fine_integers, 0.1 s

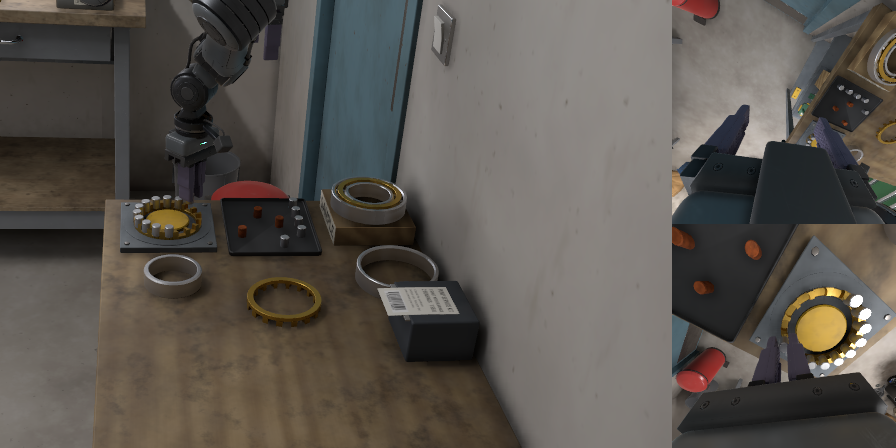R 266 -212 910, 0 0 -100, -87 -50 0, 15. L 462 -30 1123, 0 0 -100, 0 -100 0, 94. Base. Camera -242 -1711 1726, 42 77 -48, 90 -43 10
26553,-21234,90982,-27172,15719,18,1508,46241,-3040,112297,31414,3,2,9400,0,0,0

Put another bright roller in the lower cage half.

26482,-21233,89993,-27178,15713,27,1306,46233,-3026,112296,31415,3,0,9400,-2,16,1
